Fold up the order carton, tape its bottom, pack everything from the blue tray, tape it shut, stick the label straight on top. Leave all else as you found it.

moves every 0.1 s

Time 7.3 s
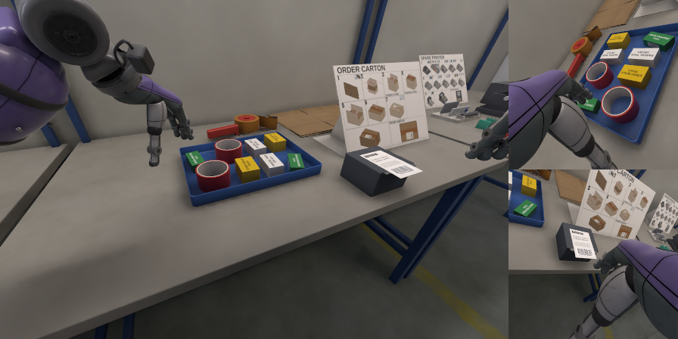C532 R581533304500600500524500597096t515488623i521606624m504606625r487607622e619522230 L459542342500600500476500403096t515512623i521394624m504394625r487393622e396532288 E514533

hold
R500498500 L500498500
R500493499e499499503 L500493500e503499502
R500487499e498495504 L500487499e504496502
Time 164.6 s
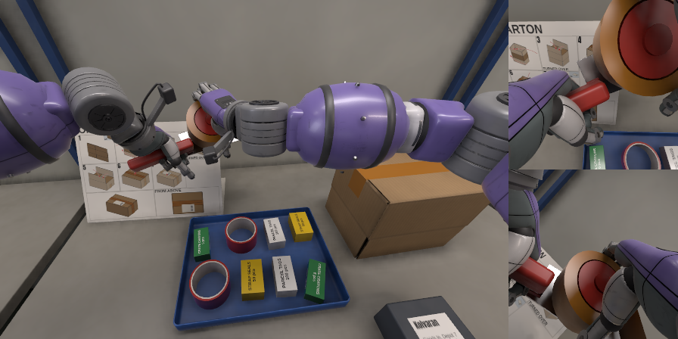C536 R475549361473574561454434560096t515471613i521622614m504622615r488623612e574527304 L462569343548588497543474413000t514464624i517464589m506463567r490465561e394526270 E492537

Rt500503502i500496504r500494504
Ri500495504m500495504r500494504
Rt500501501i500494504m500495503r500495504
Rt500501501i500498500m500495503r500495503
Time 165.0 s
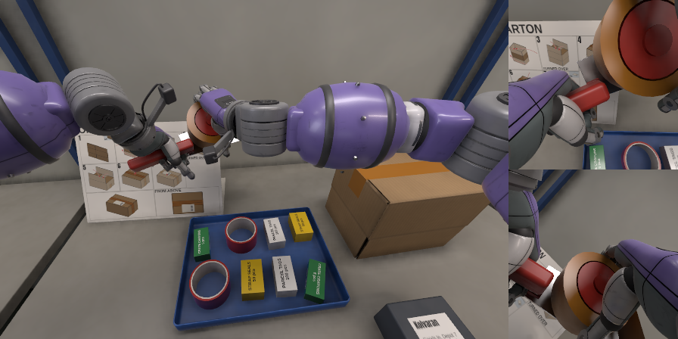C536 R475549361473574561454434560096t515474615i521617618m504616619r488616617e574527304 L462569343548588497543474413000t514464624i517464589m506463567r490465561e395526270 E492537

Rt500496497m500495503r499494503
Rt500495497i500501499m500496503r499494503
Ri500502500m500496503
Rt500499499i500502499m500495503r500496502
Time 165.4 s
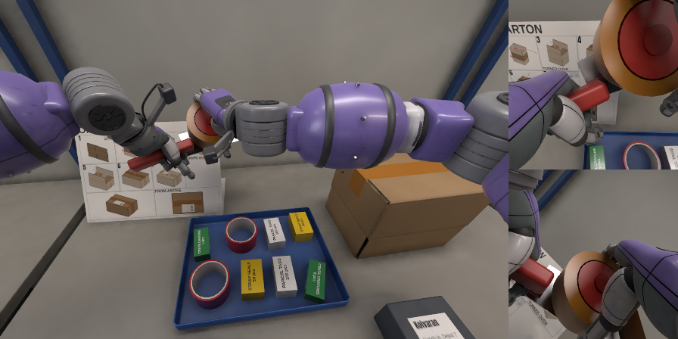C536 R475549361473574561454434560096t515469612i521620616m504611623r487609620e574527304 L462569343548588497543474413000t514464624i517464589m506463567r490465561e394526270 E492537

Rt500499499m500495502r500496502
Rt500502501i500495502m500498500r500500501
Rt500517509i500486506m500493501r500501500
Rt501533513i500477507m500487501
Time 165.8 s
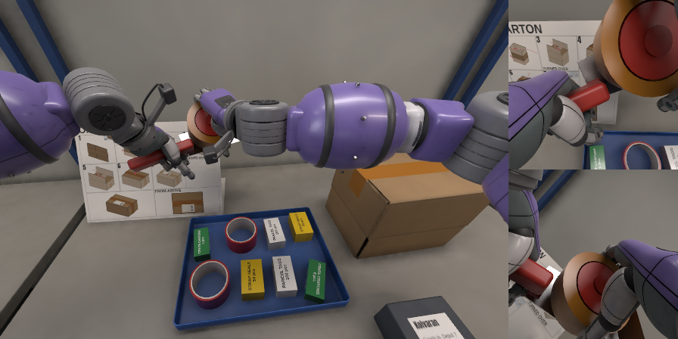C536 R475549361473574561454434560096t515478618i521612619m504607624r487608621e574527304 L462570343548588497542474413000t514464624i517464589m506463567r490465561e395526270 E492537

Rt502540511i500475506m500485501
Rt503533507m500485501
Rt503537504i499475506m500478501r500495500
Ri499473507m500477501r500493500 L500498500
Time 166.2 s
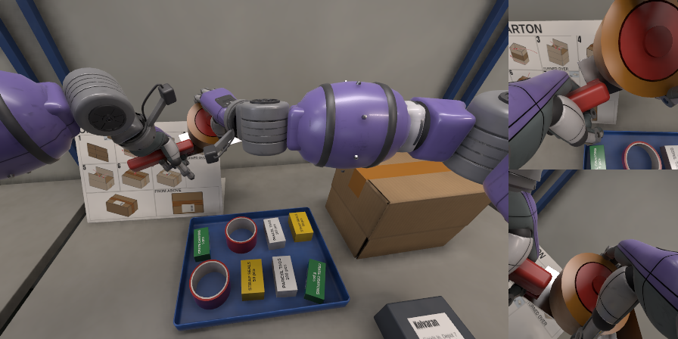C536 R475549361473574561454434560096t514488621i521608621m504605625r487605621e574527304 L462570343548588497542474413000t514464624i517464589m506463567r490465561e394526270 E492537

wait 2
Ri499468506
hold
Ri498469507
L501499500501500500500t502491498i498504494m500498498r500498499
Lt500499500i500501499m500500499r500500499
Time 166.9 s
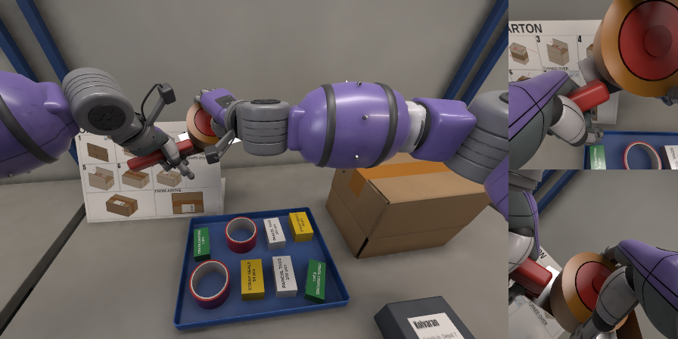C536 R475549361472574561454434559096t515490623i521613620m504607625r487602621e575527304 L462570343548588496542473413000t514464624i517464589m506463567r490465561e395526270 E492537

L501499499t500501500i500500501m500500499r500500499
Rt503533502m500474501r500498501 Lt500501500i500499500m500499499r500499499
Lt500501500i500499500m500498500r500498500
Rt503532502m500473500r501496501 Lt500502500i500499500
Rr501494501 Lt499512500i505486521m500493528r499494530
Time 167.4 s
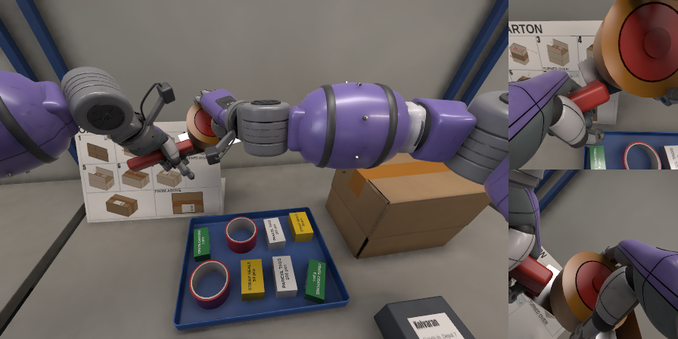C536 R475549361473574561453434559096t515489623i521615619m504608625r487601622e575527304 L462569343548588497542473413000t515467624i518462591m505462569r490465563e394526270 E492537

Lt500523500i505461533m499474549r498464554
Lt501527499i503446527m499458546r499455549
Lt501522500i496446509m499461526r499459525
Rt499531502i499465508r500497501 Li497477501m500476507r499478506
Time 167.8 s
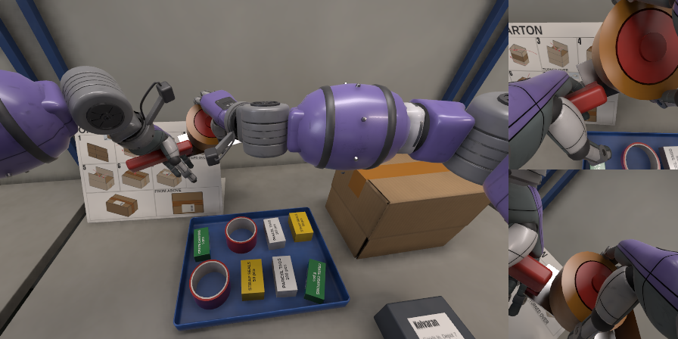C536 R475550361473575561453435559096t517489623i521614619m504608625r488600622e575527304 L462569343548587497542474413064t515495624i522407625m504425622r488424619e394526270 E492537

Li499499500m500483503r499486502
Rt499530502r501495501 Lt500502500i501508501m500488501r500488501
hold
Li500501500m500497500r500496500
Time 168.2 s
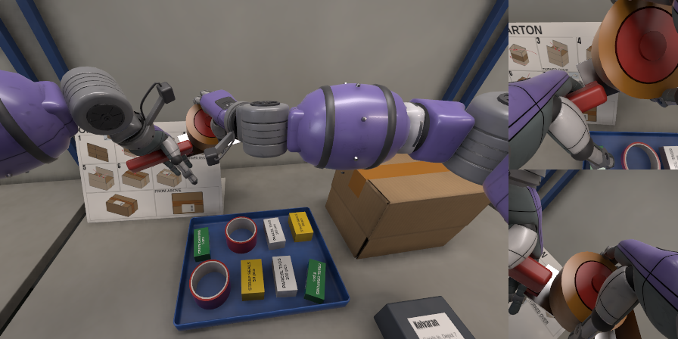C536 R475550361473574561453434559096t516489623i522614619m505608625r488601622e575527304 L462569343548588497542474413079t515501625i521406625m504407625r488407622e394526270 E492537

hold
Lr500499500
Rt499530502i498464508r500494501
L498497499
L493487500
L487478500500499500500m500499500
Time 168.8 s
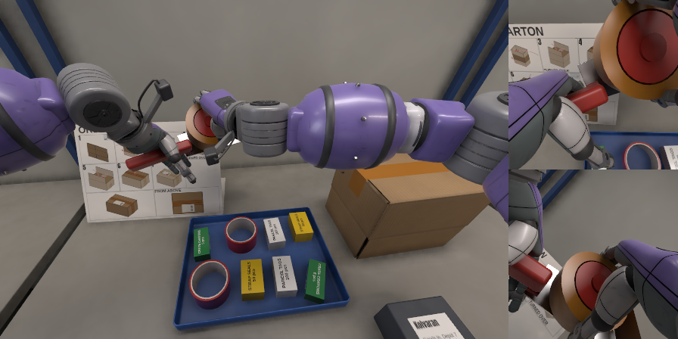C536 R475550361473574561454434559096t517489623i521614619m504608625r487600622e574527304 L461567343548588497542474413080t515501625i521406625m504406625r488405622e394525269 E492537

L485474501
L482476500
Rt496531502i499463508m500473500r501494501 L477477499
L471478498
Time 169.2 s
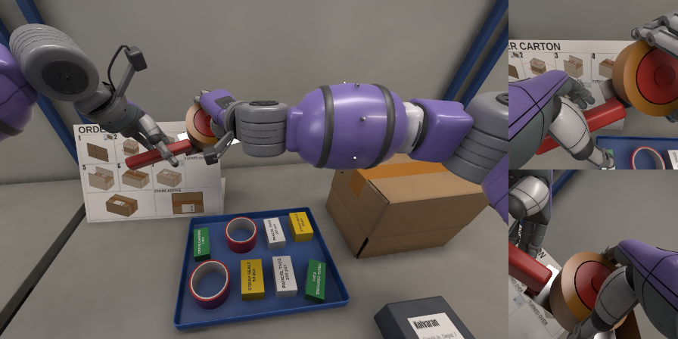C536 R475549361473574561454434560096t518489623i521614619m504607625r487600622e574527304 L453556343548588497543474413080t515501625i521406625m504406625r488405622e391522266 E492537

L463479497
L459479496
L459481496e489495483
L465483497e492495486
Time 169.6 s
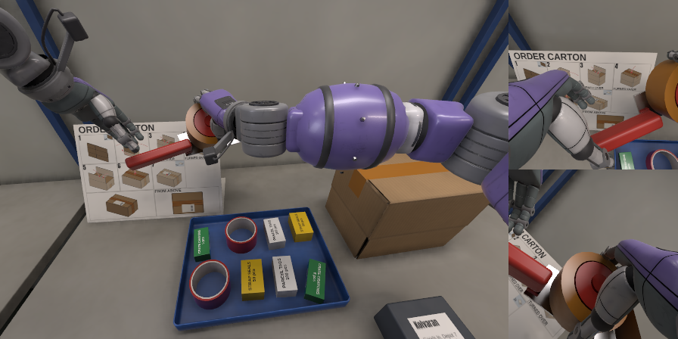C536 R475549361473574561454434560096t518489623i521614619m504607625r487600622e574527304 L436547342548588497543474413080t515501625i521406625m504406625r488405622e386520258 E492537

L482491498e497498493
L496497499e500498499
Rt495531502i499462508m501473501r502494501
hold
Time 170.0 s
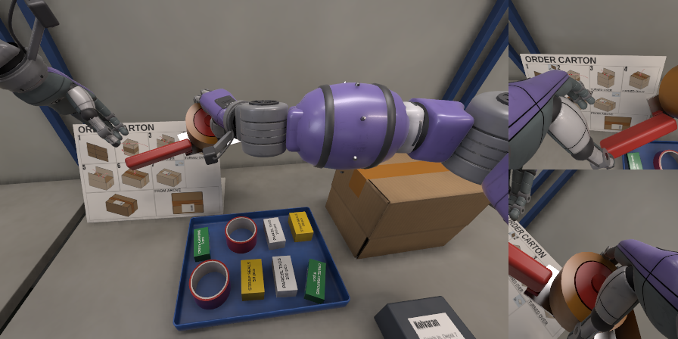C536 R475549361473574561454434560096t517489623i521614619m504607625r487600622e574527304 L431545341548588497543474413080t515501625i521406625m504406625r488405622e385519256 E492537

hold
hold
L500500499
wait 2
R520506506497501499500
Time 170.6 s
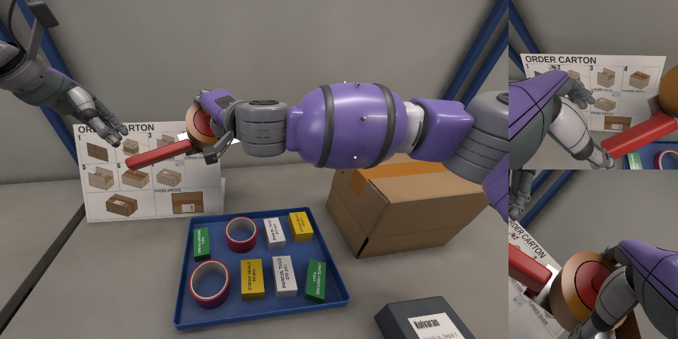C536 R475549361473574561454434560096t517489623i522614619m505607626r488600622e574527304 L431545341548588497543474413080t515501625i521406625m504406625r488405622e385519256 E492537

R541513513494502498500
R551517518493503498500e535500484
R549518517492503498500e528497485
R545520518491503498500e524497486
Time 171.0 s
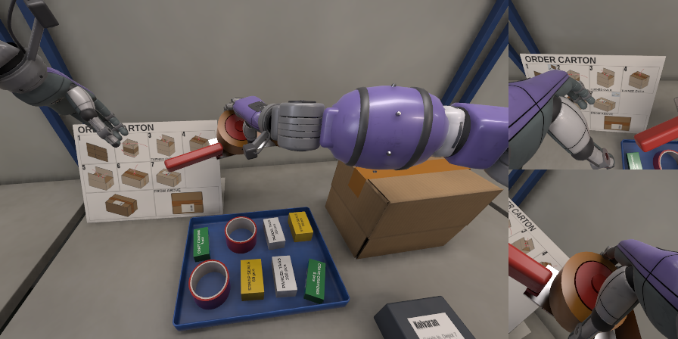C536 R494557367478581555455442567096t517489623i522614619m505608626r488600622e587528298 L431545341548588497543474413080t515501625i521406625m504406625r488405622e385519256 E492537

R543523519490504498500e519497488
R542525521490505497500
R541526522489505496500
R539529522488505496500
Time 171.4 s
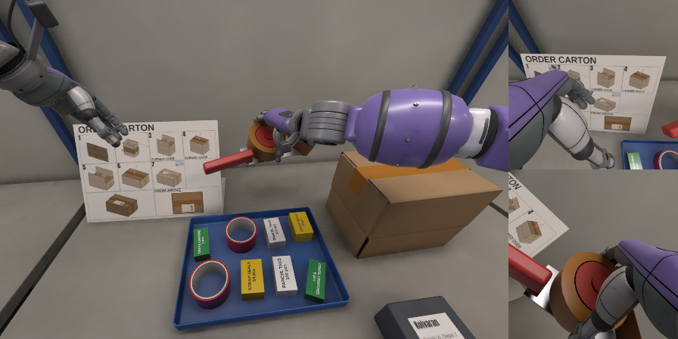C536 R512568376484589543457455578096t516489623i522614619m505608626r488600622e593527294 L431545341548588497543474413080t515501625i521406625m504406625r488405622e385519256 E492537

R535531523487505497500
R529534524486506496500e487495508
R524537525485506495500t497532502i498461508e477496514
R511539525484506495500
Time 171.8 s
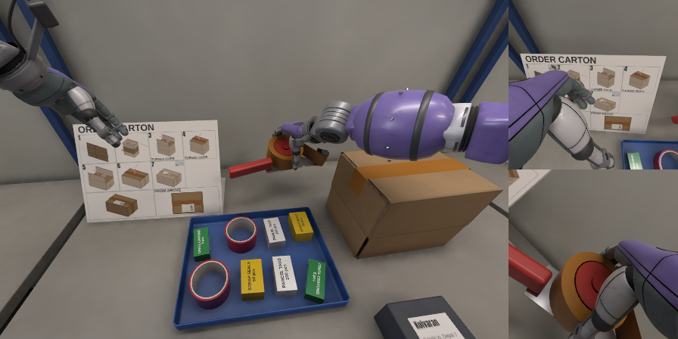C536 R526584385493597524461475589096t516489623i522614619m505608626r488600622e588526298 L431545341548588497543474413080t515501625i521406625m504406625r488405622e385519256 E492537

R501541524484507495500
R490539518486506496500
R484534512490505497500
R487529506494503498500
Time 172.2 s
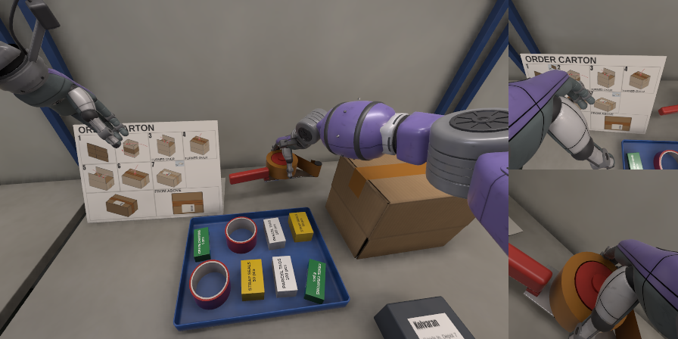C536 R524601393500600504468496595096t516489623i522614619m505608626r488600622e569534306 L431545341548588497543474413080t515501625i521406625m504406625r488405622e385519256 E492537

R492526502497501499500
R497525501
R499524500
R500524500
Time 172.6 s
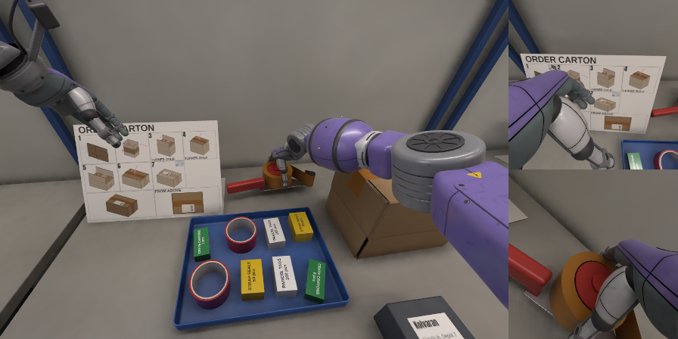C536 R522613394501600501469499595096t516489623i522614619m505608626r488600622e562542307 L431545341548588497543474413080t515501625i521406625m504406625r488405622e385519256 E492537

R499522499
R499513499
R500503500
Re500496501
